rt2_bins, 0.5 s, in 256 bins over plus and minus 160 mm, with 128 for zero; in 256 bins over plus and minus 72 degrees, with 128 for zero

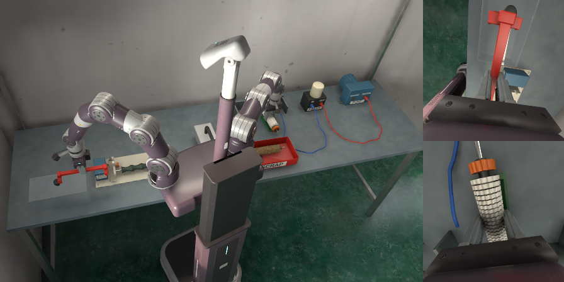R 342 -626 885, 0 0 -100, 21 98 0, 45. L 336 458 1038, 1 1 -100, 97 -25 0, 15. Base. Camera -791 550 2411, 55 -38 -75, -50 -86 7

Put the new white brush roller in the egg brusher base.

0 129 132 196 128 128 126 161 128 128 128 128 128 128 255 128 128 128
